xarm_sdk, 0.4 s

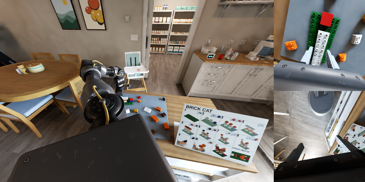R 364 -130 370, 0 0 -100, 0 100 0, 110. L 202 751 64, 0 0 -100, -33 -94 0, 44. Base. Head 67 39. Camera 83 78 691, 30 72 -63, 92 -39 0
right.set_servo_cartesian([364.2, -130.2, 369.6, 180.0, 0.0, -180.0])
right.set_gripper_position(850)
left.set_servo_cartesian([201.7, 751.4, 64.5, 180.0, -0.1, -19.4])
left.set_gripper_position(339)
base.move(0.0, 0.0, 0.0)
head.move(67.1, 38.9)

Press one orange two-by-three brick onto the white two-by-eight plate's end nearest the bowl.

right.set_servo_cartesian([364.4, -129.4, 369.4, 180.0, 0.0, -180.0])
left.set_servo_cartesian([210.7, 749.5, 78.7, 180.0, 0.0, -19.5])
